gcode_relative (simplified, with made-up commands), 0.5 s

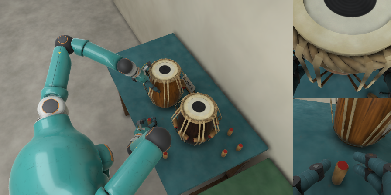R 451 164 821, 66 64 -39, 75 -60 28, 36, tips 0 -27 145, 12 26 147, -12 26 147. L 549 284 968, 55 -2 -83, -3 -100 0, 121, tips 0 70 146, 12 -69 147, -12 -68 147. Base. Camera 204 -412 1919, 23 53 -81, 87 -49 -7

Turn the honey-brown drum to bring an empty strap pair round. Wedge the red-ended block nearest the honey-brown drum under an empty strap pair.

T1 G91 G1 X0.5 Y1.4 Z-1.0 A0.0 B0.0 C0.0 S10.0
T1 M100 (thumb) 0.0 6.9 -1.9
T1 M100 (index) 0.0 -5.1 -1.0
T1 M100 (middle) 0.0 -5.5 -1.6
T2 G91 G1 X0.2 Y0.4 Z-2.3 A0.0 B0.0 C0.5 S93.6
T2 M100 (thumb) 0.0 -6.8 0.5
T2 M100 (index) 0.0 13.8 0.4
T2 M100 (middle) 0.0 0.9 0.2
